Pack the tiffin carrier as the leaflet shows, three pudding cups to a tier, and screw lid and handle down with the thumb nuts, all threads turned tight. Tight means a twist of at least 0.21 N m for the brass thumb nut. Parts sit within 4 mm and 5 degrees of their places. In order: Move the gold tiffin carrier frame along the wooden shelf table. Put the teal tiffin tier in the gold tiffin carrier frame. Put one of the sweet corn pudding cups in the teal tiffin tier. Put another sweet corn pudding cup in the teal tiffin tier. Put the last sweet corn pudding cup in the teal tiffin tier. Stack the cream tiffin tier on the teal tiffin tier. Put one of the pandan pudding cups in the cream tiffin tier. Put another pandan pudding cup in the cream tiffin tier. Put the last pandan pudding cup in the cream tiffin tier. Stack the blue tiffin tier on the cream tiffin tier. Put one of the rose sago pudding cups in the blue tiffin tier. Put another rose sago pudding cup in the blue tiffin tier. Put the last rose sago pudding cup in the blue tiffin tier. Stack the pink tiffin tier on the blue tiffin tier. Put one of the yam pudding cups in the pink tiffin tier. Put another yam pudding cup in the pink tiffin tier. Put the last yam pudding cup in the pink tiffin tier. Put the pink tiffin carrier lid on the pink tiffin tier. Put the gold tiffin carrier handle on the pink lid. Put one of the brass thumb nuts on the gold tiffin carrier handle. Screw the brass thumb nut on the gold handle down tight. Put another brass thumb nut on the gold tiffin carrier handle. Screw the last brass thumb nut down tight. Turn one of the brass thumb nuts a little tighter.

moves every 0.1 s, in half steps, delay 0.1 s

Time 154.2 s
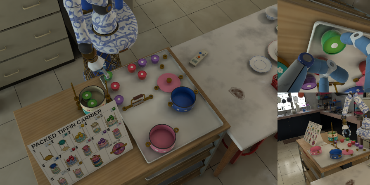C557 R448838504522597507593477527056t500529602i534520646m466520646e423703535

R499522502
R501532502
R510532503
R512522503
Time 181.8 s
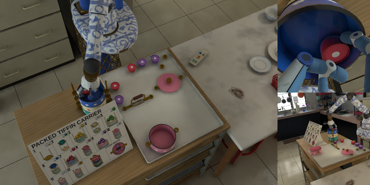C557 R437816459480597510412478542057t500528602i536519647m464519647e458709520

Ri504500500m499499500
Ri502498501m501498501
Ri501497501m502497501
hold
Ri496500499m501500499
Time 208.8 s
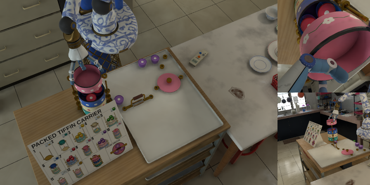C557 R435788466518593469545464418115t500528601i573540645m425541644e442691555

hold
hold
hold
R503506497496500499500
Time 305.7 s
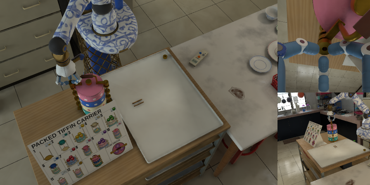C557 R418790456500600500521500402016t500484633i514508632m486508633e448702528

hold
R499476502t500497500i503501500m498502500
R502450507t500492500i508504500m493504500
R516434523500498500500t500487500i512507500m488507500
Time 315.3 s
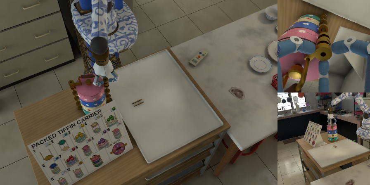C557 R460792459500600500552500415029t500476631i519511631m481511631e457699535

R500488500500386500500t500499501
R500488500500394500500t500499501m498501501
R500492500500436500500i501501501
R500498500500478500500
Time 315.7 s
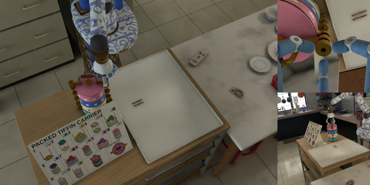C557 R460789459500600500595500469032t500476632i520511632m479512632e453698536

R500500500
hold
Rt500503500i498499500m502499500
Rt500506500i496498500m504498500
hold
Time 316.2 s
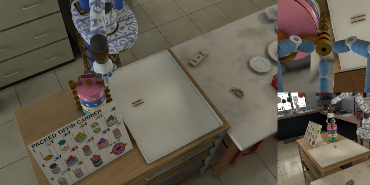C557 R460789459500600500596500471030t500477632i520512632m480512632e453698536

Rt500504500i496498500m504498500
Rt500503500i496498500m504498500
Rt500500501i499499500m501499500
Rt500501499i497498498m503498498
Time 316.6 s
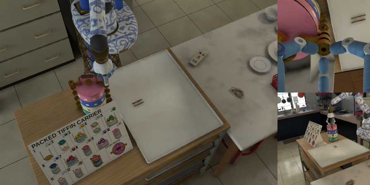C557 R460789459500600500596500471020t500482632i515509632m484509632e453698536

Rt500501500i499499500m501499500
Rt500501499i498499499m502499499
Rt500504498i494497497m506497497
R500502500t500501500i499500500m501500500
R500508500t500503499i496498498m504498498
R500512500500510500500t500499502i503501503m497501503
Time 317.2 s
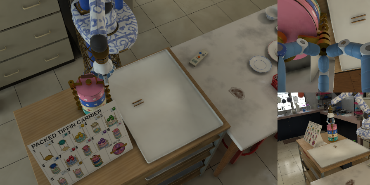C557 R460790459500600500596500471012t500485631i511507630m489507630e453698535

R500510500500552500500t500499501i503501502
R500506500500594500500t500498502
R500506500500614500500i503502502m497502502
R502506501502620499500t500497503i503503503
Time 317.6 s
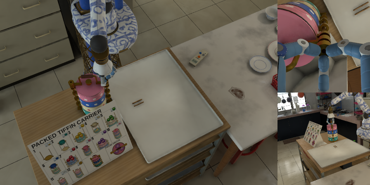C557 R460791459500600499579500438011t500486631i512506631m488507631e455698535

R502506501502620499500i503503503m496502503
R502506501500602500500t500497503i504503503e523502500
R502500501500518500500t500497503
R500492500500432500500t500497503i504503503
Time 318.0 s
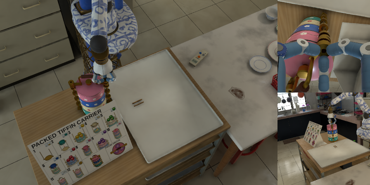C557 R460790459500600500505500400014t500485632i513507632m487508632e459699536

R498492499500390500500i503502502
R500496500500382500500t500500501i499500500m500501500
R500500500500382500500t500501499i498499499m501499499
R500502500499390502500
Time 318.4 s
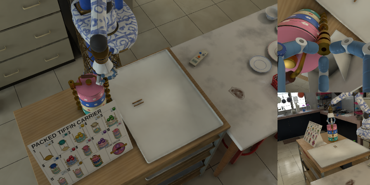C557 R460789459500600500575500434020t500482635i516509634m485509634e455698536

R500508500500432500500t500501498m501499499
R500514500500484500500t500501499i499499499
R500512500500546500500
R500510500500596500500
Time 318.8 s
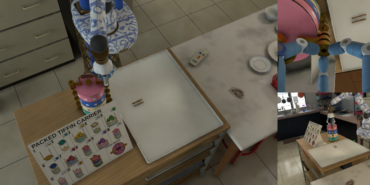C557 R460790459500600500593500464016t500484632i514508632m486508632e455698535

R500508500500618500500m500500501
R500508500501622498500i498499500m501499500
R501508498502620499500t500502499i496498498m504497498
R502506499502604501500t500504498i493497496m506496496
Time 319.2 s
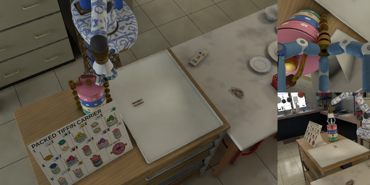C557 R460790459500600500534499406015t500484632i513507632m487508632e458699535

R502500499500522500500i494497497
R500490500500432500500i497499499m503498499
R498488501500390500500t500497503i505503504m495503504
R500496500500384500500t500496503
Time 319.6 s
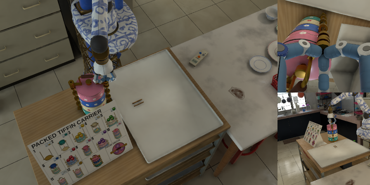C557 R460789459500600500540500408004t500488630i508505629m492505629e457698536

R500500500500384500500
R500502500500390500500
R500508500500432500500
R500514500500484500500
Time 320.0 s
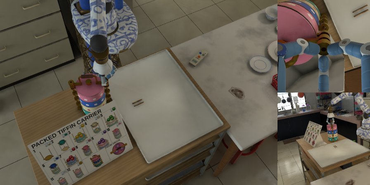C557 R460790459500600500594500466015t500484633i513508633m487508633e454698535

R500510500500546500500
R500510500500596500500
R500508500500616500500
R500508500500620500500i501501501m499500501
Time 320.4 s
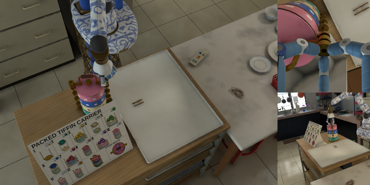C557 R460790459500600500572500430015t500484632i514507632m487508632e456698536

R500508500501620498500
R502508501501604498500
R502500499502522501500t500499502i501501502
R502492499502434501500m498500502
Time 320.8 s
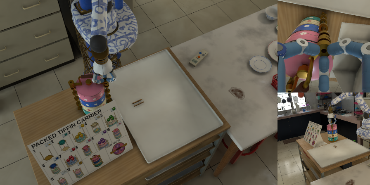C557 R460790459500600500506500400015t500485632i514508632m487508632e458699536

R500492500500392500500
R498496501498382499500m500500501
R500500500500382500500t500500499i499500499m501500499
R501500498499390502500m501500499
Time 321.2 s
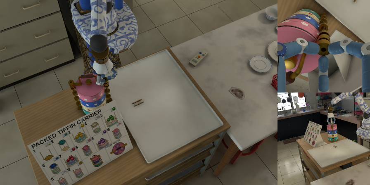C557 R460789459500600500575500434017t500483634i515508634m485508634e455698536

R500508500500432500500
R499514502500484500500
R500510500500546500500
R500508500500596500500t500500501e521502500
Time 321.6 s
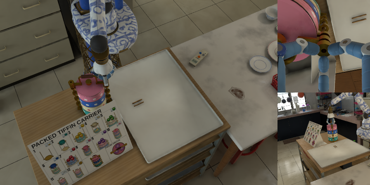C557 R460790459500600500593500464016t500484632i514508632m486508632e454698535

R500508500500616500500i500500501e525504499
R500508500501620498500
R500508500501622498500
R500508500502606501500m499500501
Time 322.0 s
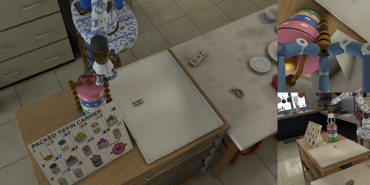C557 R460791459500600499534499406016t500484632i514508632m487508632e459699536

R501500498502520501500t500500502i500501502
R501492498500432500500m499499502
R500492500500392500500m500500501
R499496502500382500500i500500499
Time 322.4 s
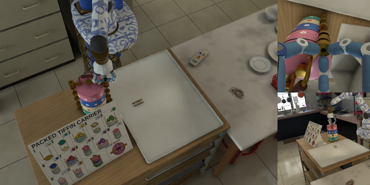C557 R460790459500600500529500404016t500484633i514508633m486508633e458699536

R500500500500382500500t500500499
R500500500500392500500
R500500500500438500500
hold
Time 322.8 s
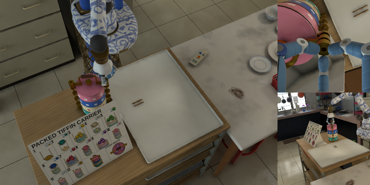C557 R460790459500600500592500460016t500484633i514508632m486508633e455698536

hold
R500500500500500500500
hold
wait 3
R500508500500496500500
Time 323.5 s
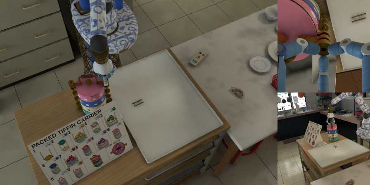C557 R460790459500600500595500468016t500484633i514508632m486508633e454698535

R499514502500502500500
R499512502500546500500
R499510502500592500500
R500508500500614500500
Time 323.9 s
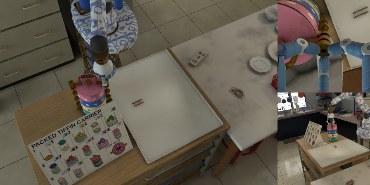C557 R460791459500600499579500439016t500485632i514508632m487508632e456698536

R500508500502620499500i500500501
R502508501502620499500
R502508501502604501500t500499502i500500502
R502500501500520500500
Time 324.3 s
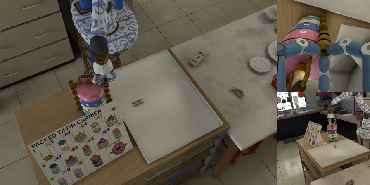C557 R460791459500600500506500400015t500484632i514508632m487508632e459699535

R502494501500432500500m499500502
R500494500500390500500
R500496500500382500500m500500499
R500498500500382500500t500500499i500500499
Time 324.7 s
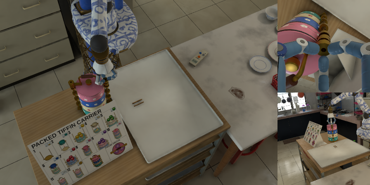C557 R460790459500600500567500426017t500484634i514508634m486508633e456698536

R500500500500390500500
R500508500500432500500
R500514500500484500500
R500510500500546500500
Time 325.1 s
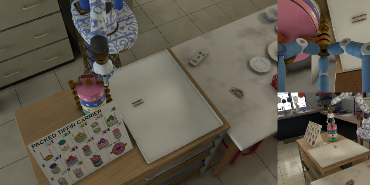C557 R460791459500600500595500468016t500484632i514508632m486508632e454698535

R500510500500594500500t500500501m500500501
R500508500500616500500
R500508500500622500500
R500508500501622498500i500501502
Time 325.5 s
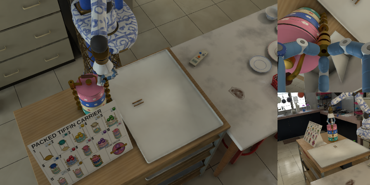C557 R460791459500600500555500416016t500484632i514507632m486508632e456698536

R500508500501604498500t500500502m499500502
R500500500502522501500
R500494500502434501500
R500494500500392500500t500499501
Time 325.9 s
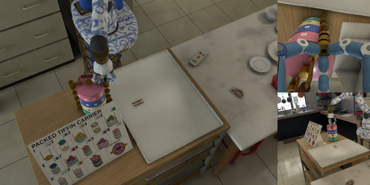C557 R460790459500600500529500404016t500484633i514508633m486508633e458699536

R500496500500382500500
R500498500500382500500t500500499i500500499m501500499
R501500498500390500500
R500508500500432500500
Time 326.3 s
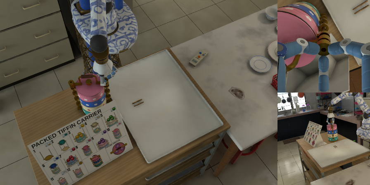C557 R460790459500600500592500461016t500484633i514508633m486508633e454698535

R500514500500484500500
R500510500500546500500
R500510500500596500500i500500501
R500508500500616500500i500500501m499500501
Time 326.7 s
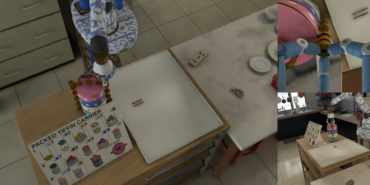C557 R460791459500600500585500448015t500485632i514508632m487508632e454698535

R500508500500620500500t500499501
R500508500501622498500t500499502e525504499
R500506500502606499500i500500502
R502500501502522501500m498500502
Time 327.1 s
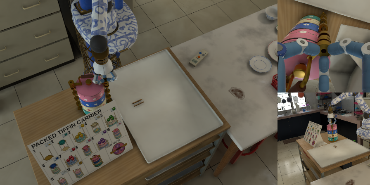C557 R460791459500600500506500400015t500485632i514508632m487508632e459699536

R500494500500432500500
R500492500498392499500
R500496500498384499500m500501500
R500500500499380502500t500500499i500500499m501500499
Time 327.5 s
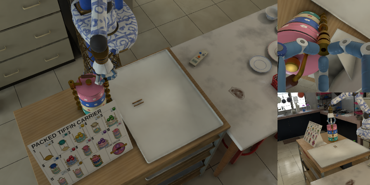C557 R460790459500600500567500426017t500484633i514508634m485508633e456698536

R500500500499390502500
R498506499500432500500
R500514500500484500500
R500512500500546500500
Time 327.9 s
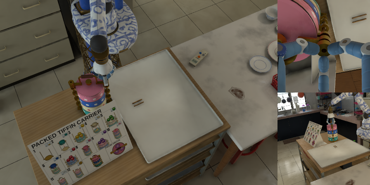C557 R460791459500600500595500469016t500484632i514507632m486508632e454698535

R500510500500596500500
R500508500502616501500t500500501i500501501
R500508500502620499500
R500508500501622498500t500500502m499500502
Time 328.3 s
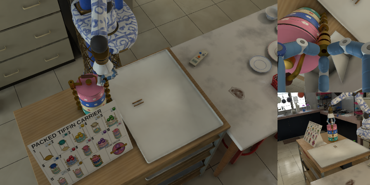C557 R460791459500600500545500411015t500484632i514507632m487508632e458699535

R502506501500604500500i499502502
R502500501502522501500
R501494498500432500500
R501494498500392500500t500499501
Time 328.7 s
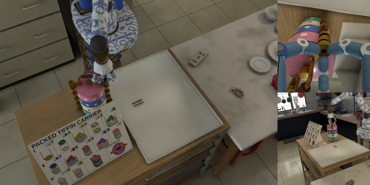C557 R460790459500600500529500404016t500484633i513509633m486508633e458699536

R500496500500384500500
R500498500500382500500t500500499i501499499m501500499
R498500501500390500500
R500508500500432500500
